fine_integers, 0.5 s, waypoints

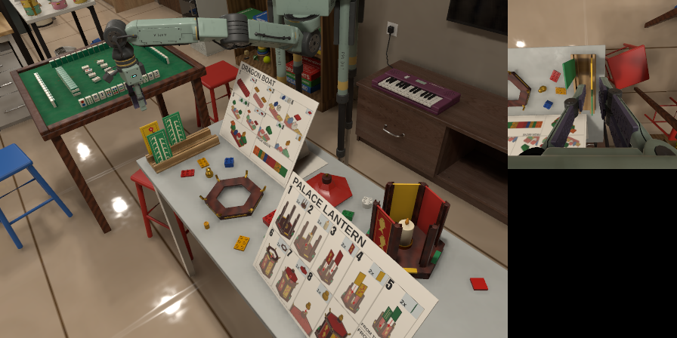R 726 -433 241, 0 0 -100, -58 -81 0, 22. Base. Camera 1634 412 891, -68 -34 -65, -36 93 -11
72552,-43326,24070,-29893,9650,-2,2203,0,0,0

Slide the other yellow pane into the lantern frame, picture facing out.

72683,-43109,18056,-29927,9553,10,2201,5,11,0
